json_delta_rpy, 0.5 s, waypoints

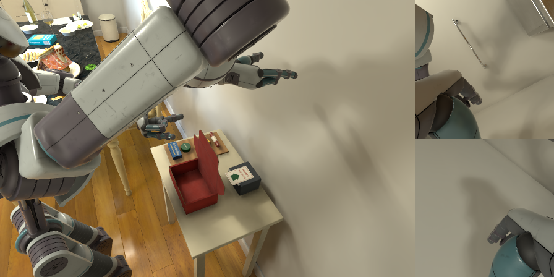R 659 -321 657, 98 -19 -3, -19 -98 0, 83, tips 21 -14 152, 22 125 154, 8 55 93. L 428 -118 422, 64 -76 9, 76 62 -17, 83, tips 21 14 152, 22 -125 154, 8 -55 93. Camera 33 -686 1015, 51 52 -69, 73 -68 3

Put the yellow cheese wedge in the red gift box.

{"right": {"position": {"x": 0.0, "y": 0.1, "z": 0.2}, "rotation": {"roll": 0.0, "pitch": 0.0, "yaw": -0.1}, "thumb": {"thumb_x": -0.2, "thumb_y": 0.2, "thumb_z": 0.1}, "index": {"index_x": -0.2, "index_y": 4.1, "index_z": -1.6}, "middle": {"middle_x": 0.0, "middle_y": 0.0, "middle_z": -0.1}}, "left": {"position": {"x": 31.1, "y": 32.4, "z": -72.0}, "rotation": {"roll": 3.5, "pitch": 25.3, "yaw": 14.2}, "thumb": {"thumb_x": 0.0, "thumb_y": -0.3, "thumb_z": 0.1}, "index": {"index_x": -0.2, "index_y": -4.2, "index_z": -1.6}, "middle": {"middle_x": 0.0, "middle_y": 0.0, "middle_z": -0.1}}}
